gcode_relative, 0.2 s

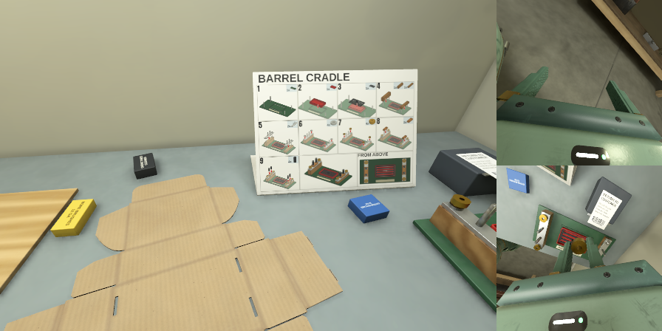R 467 -627 1131, 0 -1 -100, 50 -86 0, 27. L -113 357 384, -86 -8 -51, -27 91 31, 110. Base. Head -14 34. Camera 223 -23 1237, 80 -20 -56, -25 -97 0

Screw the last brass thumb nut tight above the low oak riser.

T1 G91 G1 X0.0 Y-0.3 Z-0.2 A0.0 B0.0 C0.0 S0.3
M100 (base) 0.4 -35.4 -2.8
